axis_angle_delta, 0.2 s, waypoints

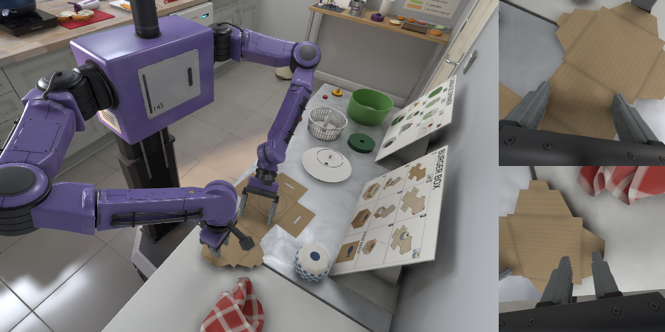R 466 -166 70, -2 3 -100, 18 -98 -3, 29. L 461 3 20, 27 -62 -74, -92 -40 0, 85. Base. Camera 716 -426 747, -40 58 -71, 77 63 8

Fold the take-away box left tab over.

right position: 2.3 1.9 1.0; rotation: 0.07 0.09 0.99 19.1
left position: 0.0 0.0 -0.4; rotation: 0.31 0.16 0.94 0.6; gripper: 8.5
base: 0.0 0.0 0.0
